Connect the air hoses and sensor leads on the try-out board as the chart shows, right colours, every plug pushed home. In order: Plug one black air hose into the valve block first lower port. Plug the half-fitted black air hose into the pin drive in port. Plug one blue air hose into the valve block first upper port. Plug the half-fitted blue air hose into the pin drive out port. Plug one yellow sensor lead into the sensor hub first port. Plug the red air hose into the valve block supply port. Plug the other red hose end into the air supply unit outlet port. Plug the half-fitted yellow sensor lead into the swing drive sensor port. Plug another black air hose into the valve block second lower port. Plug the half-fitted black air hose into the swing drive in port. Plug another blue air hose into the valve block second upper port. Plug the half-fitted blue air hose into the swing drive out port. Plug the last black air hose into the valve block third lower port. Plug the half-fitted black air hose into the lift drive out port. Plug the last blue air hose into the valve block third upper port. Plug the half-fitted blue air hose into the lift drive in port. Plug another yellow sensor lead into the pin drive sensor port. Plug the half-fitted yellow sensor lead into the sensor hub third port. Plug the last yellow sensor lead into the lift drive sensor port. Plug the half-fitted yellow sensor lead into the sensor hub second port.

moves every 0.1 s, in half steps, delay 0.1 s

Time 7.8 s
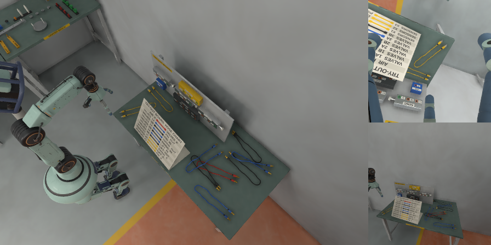C565 R379773409500600500441500581142t500418647i571541647m429541647e321726344

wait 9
Rt500501500i499500500m501500500
R500498500t500512500i490494500m510494500
R500496500
Rt500511499i491495499m509495499
Rt500507499i491495499m509495499
Rt500506500i490495500m510495500
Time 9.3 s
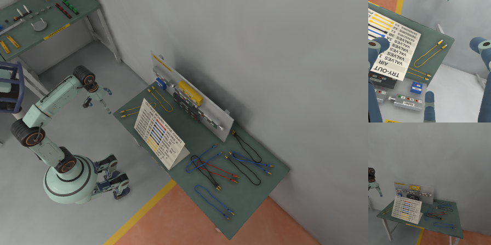C565 R379772409500600500441500581121t500431647i560534647m440534647e321726344

Rt500505500i490494500m510494500
Rt500505500i489494500m511494500
Rt500507500i490494500m510494500
R500492500t500508500i490494500m510494500e500494500
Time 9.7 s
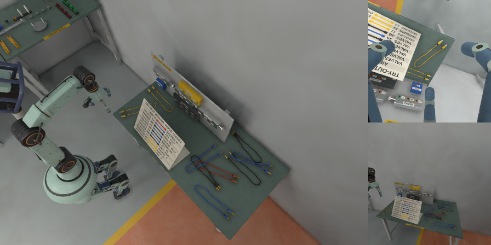C565 R379772409500600500441500581095t500440646i546527647m454527647e321726345

R500480500t500509500i490494496m510494496e498482499
R500468500t500509500i490494493m510494493e498468499
R500456500t500509500i489494488m511494488e499460502
R500448500t500510498i489494489m511494489e501460503
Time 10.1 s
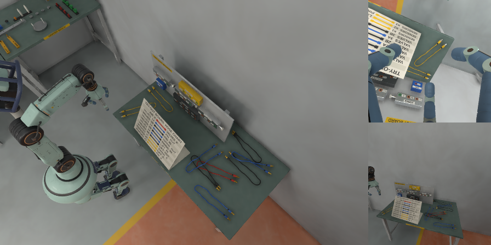C565 R379767409500600500441500581070t500449647i534520642m466520642e320720345

R500450500t500512493i490494493m510494493e501460503
R502456501t500512490i491494497m509494497e499460502
R502456501t500512488i495497499m505497499e500458500
R500458500t500510493i495497500m505497500e498458499
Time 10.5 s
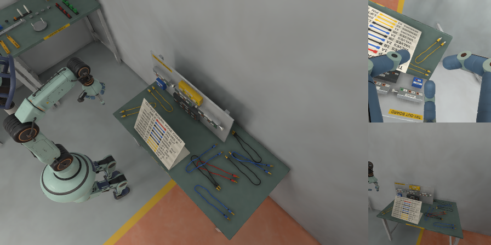C565 R379756409500600500441500581042t500464638i522513633m478513633e321711345

R500460500t500508496i496498500m504498500e498458499
R500456500t500506499i496498500m504498500e498456499
R502454501501500498500t500505499e498454499
R501458503t500505500e498454499
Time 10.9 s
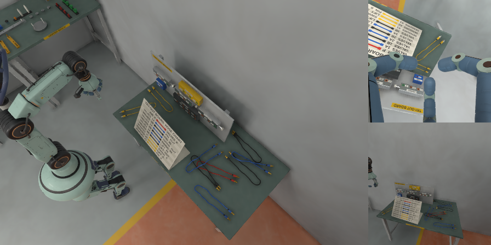C565 R379746409501600501441500581029t500474633i518510633m482510633e320701345

R499460502t500503499e498454499
R500462500t500504498i496498497m504498497e498454499
R500470500t500501500i499500500m501500500e498454499
R500486500499500502500t500503499i495497498m505497498e498462499
